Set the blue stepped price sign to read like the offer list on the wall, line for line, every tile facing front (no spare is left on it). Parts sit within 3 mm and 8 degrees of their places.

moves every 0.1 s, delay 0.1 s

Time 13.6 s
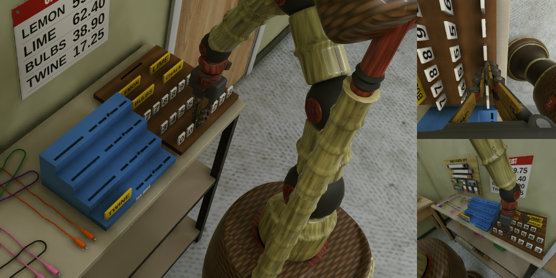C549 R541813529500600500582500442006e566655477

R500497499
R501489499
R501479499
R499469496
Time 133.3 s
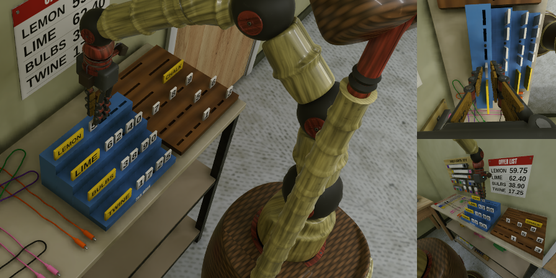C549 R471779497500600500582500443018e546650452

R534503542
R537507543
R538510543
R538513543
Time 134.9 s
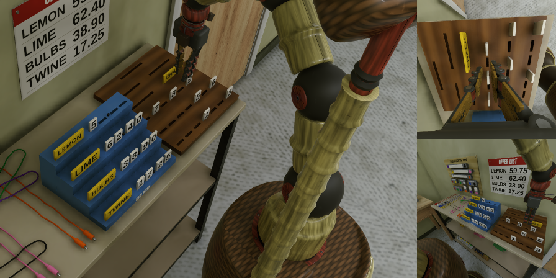C549 R528802567500600499582500443018e562666492

R511504512
hold
R500499500
hold
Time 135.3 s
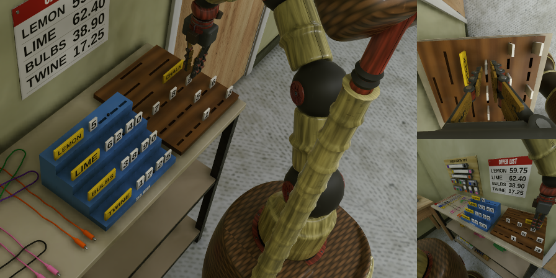C549 R534805573500600499582500443018e564669497

hold
hold
hold
R500497498
hold
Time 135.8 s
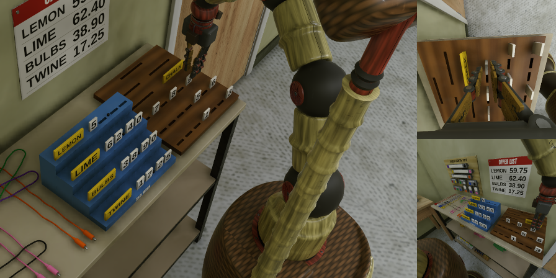C549 R534806573500600500582500443018e564669497

hold
hold
R499511499
R499522499500500499482
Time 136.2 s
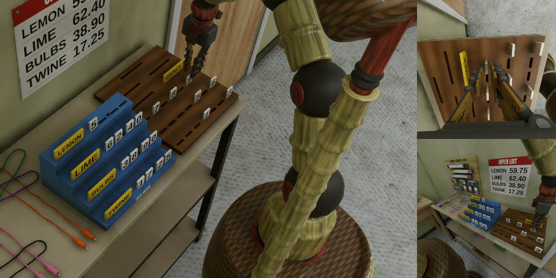C549 R534805573500600500582500443018e564669496

R500521498
R500509500501500500500
hold
hold
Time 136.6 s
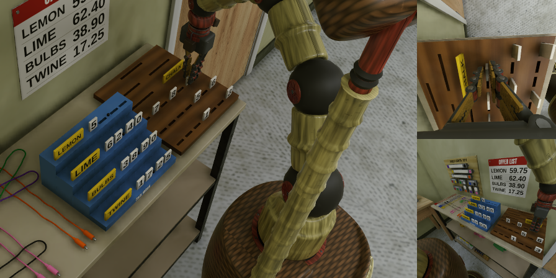C549 R534813573501600500582499443009e563673499

R500498498
hold
hold
R500496499
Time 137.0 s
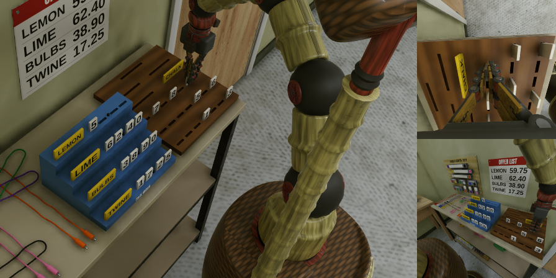C549 R534813573501600500582500443005e563673499

R500488498
R499479496
R490471486
R480468474
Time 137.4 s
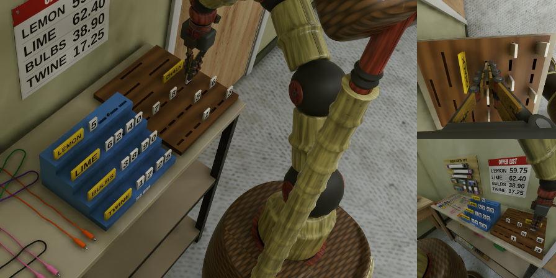C549 R533808572500600500582500443005e563671497

R471467466
R468469461
R467472459
R467474459
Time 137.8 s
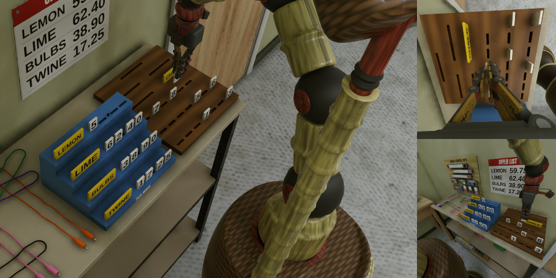C549 R521795558501600501582500443005e561661486

R466475459
R465476458
R465478457
R465480457499500501500
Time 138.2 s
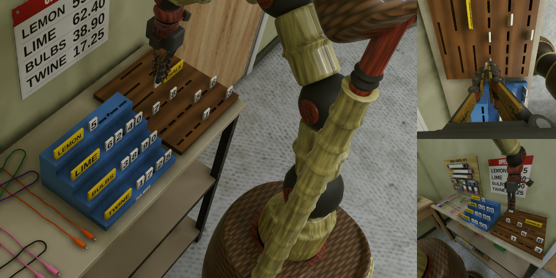C549 R507785541501600501582500443005e558654473

R465482456
R464484456
R463488456
R464493456
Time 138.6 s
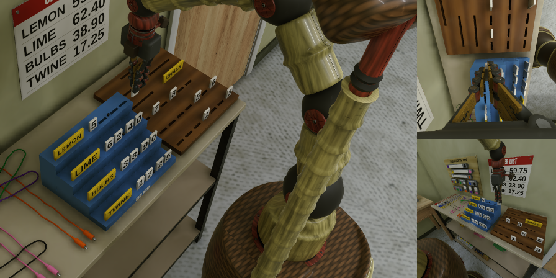C549 R491778523501600501582500442005e555650462

R466498457
R468501460
R476505469
R485507480
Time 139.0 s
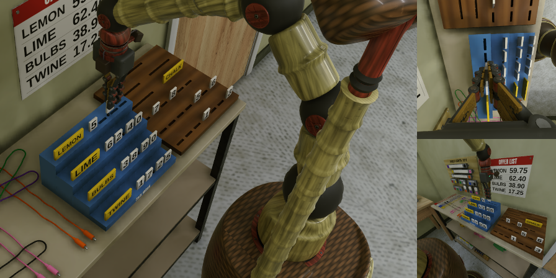C549 R477778505501600501582500443005e549649455

R494505491
hold
hold
hold
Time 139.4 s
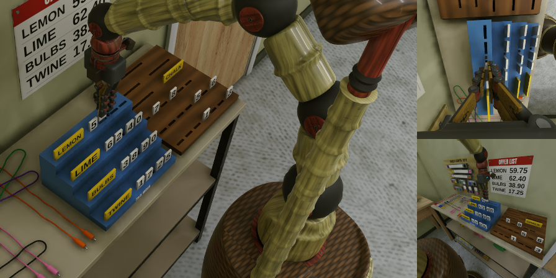C549 R474780502501600500582500443005e547650454

hold
hold
hold
R502499501
hold
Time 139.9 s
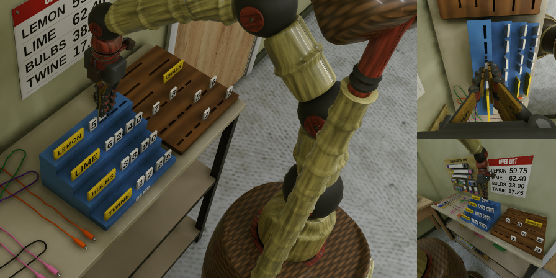C549 R474780502500600500582500443005e547651454

hold
hold
R502501500
R502505500
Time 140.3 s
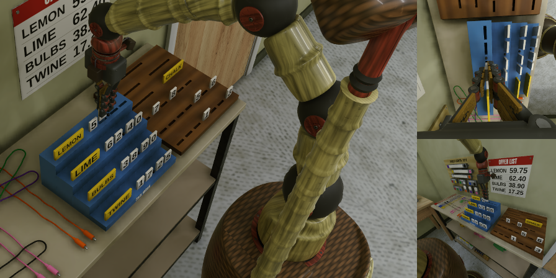C549 R474780502500600500582500443005e547651454

R502509500
R502511500500500501500
R502509500
R502505500
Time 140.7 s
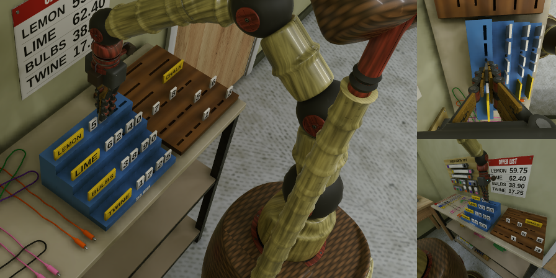C549 R474785502500600500582500443005e546652455

hold
hold
hold
hold
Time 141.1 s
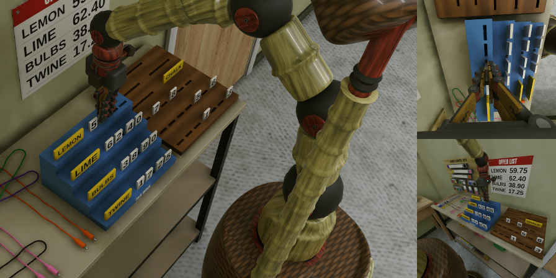C549 R474786502500600500582501443005e545652456

R502499500500500500512
hold
hold
hold
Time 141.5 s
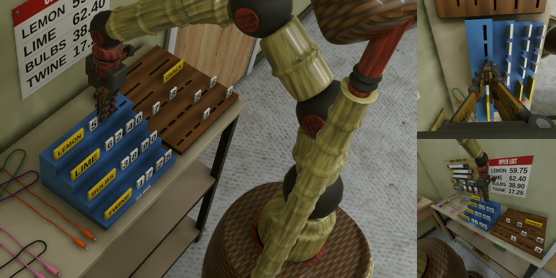C549 R474786502500600500582501443006e545652456

R501498500
hold
R501496499
R502488499
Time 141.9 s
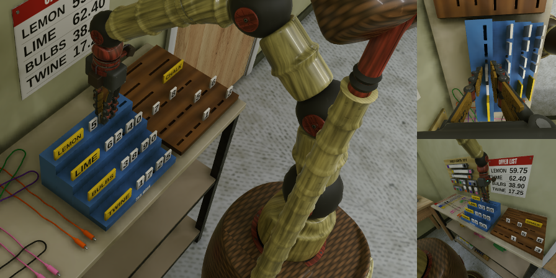C549 R474786502500600500582500443018e545652456

R503479501
R507478508
R514484515
R521493524
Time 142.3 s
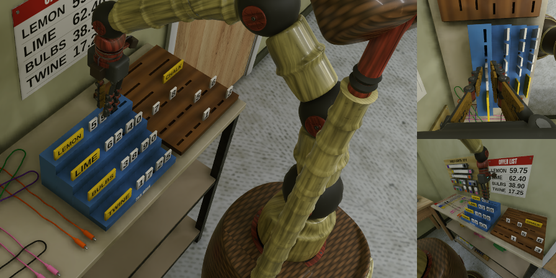C549 R476779504500600501582501443018e548650454

R527499530
R532507533
R535513534
R536520534
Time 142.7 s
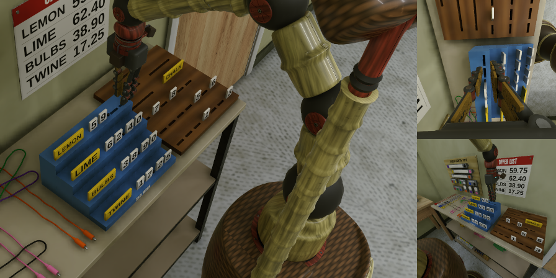C549 R487780517499600500582500443018e552650459

R535525534
R533530532
R530533528
R526533523501500499500
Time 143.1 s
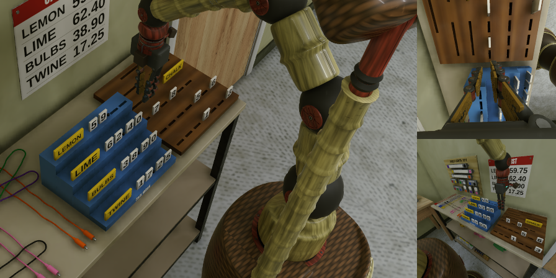C549 R501792531499600499582500443018e554654468

R521530519
R516523513
R510515508
R505506504
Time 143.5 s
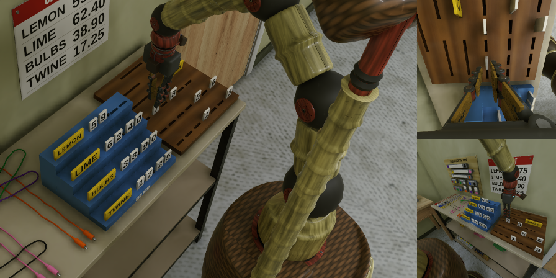C549 R509804538500600499582500443018e554660477

R502501500
hold
hold
R501511500
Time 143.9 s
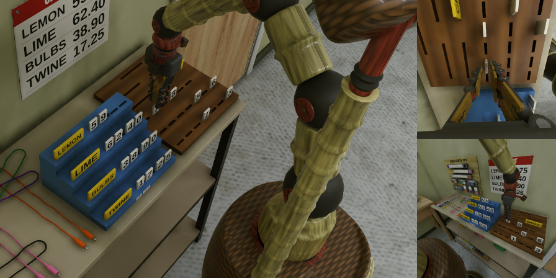C549 R509805538500600500582500443018e553661478

R501522500500500500482
R501521499
R500509500
R501501499
